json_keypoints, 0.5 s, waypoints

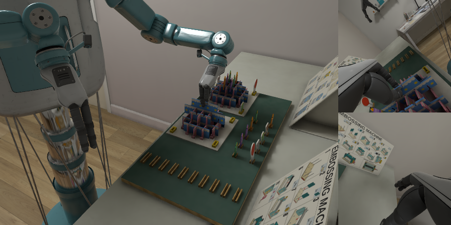R 473 19 329, 0 0 -100, 100 0 0, 96, tips 15 -12 123, 21 106 124, 4 106 125. L 268 479 129, 7 -11 -99, -61 79 -13, 0, tips 15 -39 123, 17 -52 125, 7 -44 64. Base. Camera 1008 -53 710, -73 38 -56, 48 88 -3
{"right": {"points": [472.7, 18.7, 449.5, 414.7, 18.7, 329.5, 530.7, 18.7, 329.5], "thumb": [15.0, -12.0, 123.1], "index": [21.2, 105.6, 124.3], "middle": [4.0, 106.3, 125.3]}, "left": {"points": [260.0, 492.3, 247.6, 261.8, 486.7, 127.4, 273.9, 471.0, 130.0], "thumb": [15.1, -39.1, 123.4], "index": [16.9, -52.2, 125.3], "middle": [6.5, -44.2, 63.6]}, "base": [0.0, 0.0, 0.000]}

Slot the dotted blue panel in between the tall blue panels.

{"right": {"points": [472.8, 18.8, 449.5, 414.8, 18.8, 329.5, 530.8, 18.8, 329.5]}, "left": {"points": [260.0, 492.3, 243.0, 261.8, 486.6, 122.7, 273.9, 470.9, 125.3], "thumb": [16.0, -37.2, 123.5], "index": [16.8, -54.2, 125.4], "middle": [6.5, -45.2, 62.6]}}
